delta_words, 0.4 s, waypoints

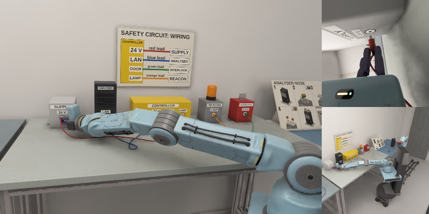R -398 363 1040, -89 13 44, 16 99 3, 11. Base. Camera 1230, 1 25 97, 100 -6 0

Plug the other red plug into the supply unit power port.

R down 1 away 2 cw 1 close 11 B500500500
